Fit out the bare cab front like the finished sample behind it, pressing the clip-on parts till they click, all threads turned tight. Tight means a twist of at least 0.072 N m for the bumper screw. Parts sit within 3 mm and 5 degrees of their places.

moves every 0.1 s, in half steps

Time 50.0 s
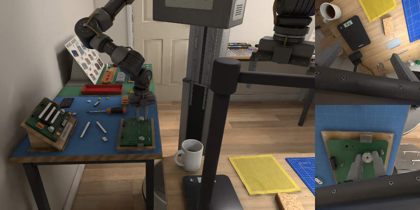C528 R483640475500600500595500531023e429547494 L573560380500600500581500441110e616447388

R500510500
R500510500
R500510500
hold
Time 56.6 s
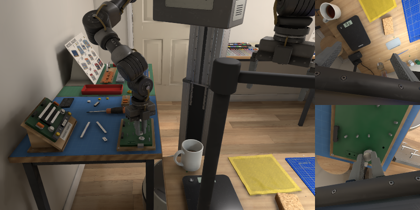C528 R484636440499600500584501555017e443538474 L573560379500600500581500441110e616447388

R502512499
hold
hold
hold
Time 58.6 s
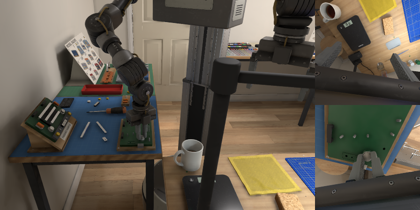C528 R484640440500600500584500555017e445540475 L573560379500600500581500441110e616447388

hold
hold
hold
R500496500500500500510
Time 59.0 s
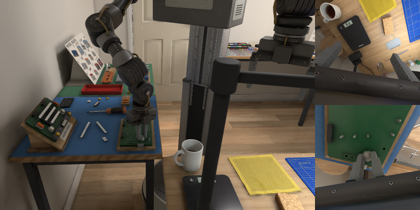C528 R484640440500600500584500555017e445540475 L573560380500600500581500441110e616447388

R500496500500500500507
hold
hold
R500494502
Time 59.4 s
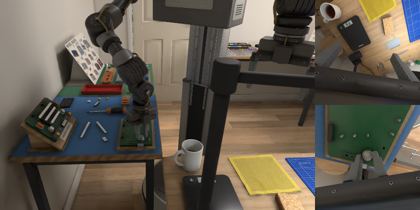C528 R485639439500600500584500555024e445540475 L573560380500600500581500441110e616447388

R500482500
R494474507
R482476520
R464484542
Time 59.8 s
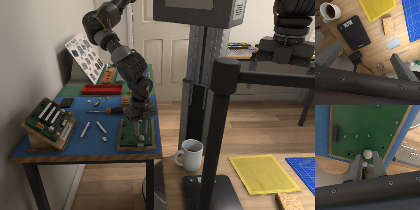C528 R483635441500600500584500555024e441538476 L573560379500600500581500441110e616447388

R441492567
R426498586500500500507e413492566
R419500597e410490578
R416502600e412488587
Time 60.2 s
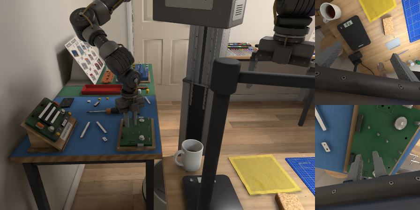C528 R472634454500600499584501555024e425537488 L573560380500600500581500441110e616447388

R417500598e418486594
R417500598e425484598
R417500598e429480606
R419502599e437478610
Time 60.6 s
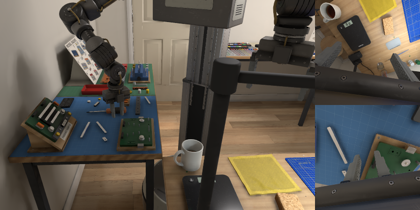C528 R453634476500600499584501555031e410534507 L573560380500600500581500441110e616447388

R417500598
R417500598
R417500598
R416500600
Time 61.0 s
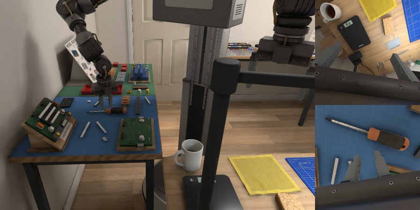C528 R436634496500600500584500555031e400528531 L573560380500600500581500441110e616447388

R417500598e474460615
R417500596e483458607
R415500598e490458605
R417506596e498466597
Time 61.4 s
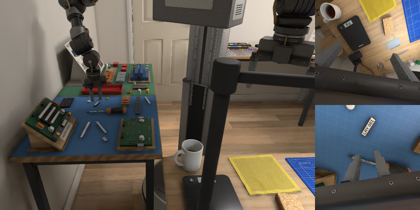C528 R422634513500600500584500555031e396520553 L573560380500600500581500441110e616447388

R422516594e504474582
R434524580
R452524558
R474518530
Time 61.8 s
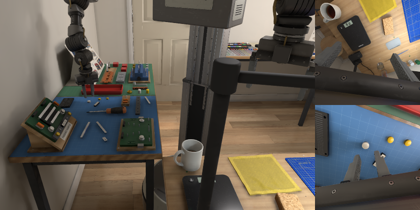C528 R406638531500600500584500555031e397517566 L573560380500600500581500441110e616447388

R489510512
hold
hold
hold
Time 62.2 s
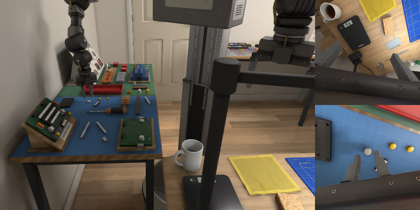C528 R405640533500600500584500555031e397517567 L573560380500600500581500441110e616447388

R502514499
R502528499
R502534499
R500530500
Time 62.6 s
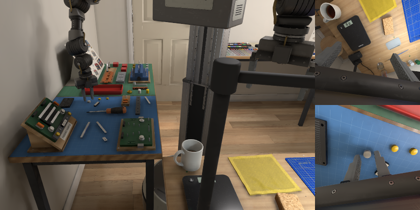C528 R405644533500600500584500555031e398521564 L573560380500600500581500441110e616447388

R500522500
R500514502500500500470
R500506500
hold
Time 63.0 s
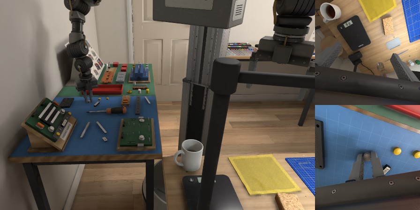C528 R405647533500600500584500555017e398523563 L573560380500600500581500441110e616447388

hold
R500498500
R502484499500498500500
R507466496500494500500
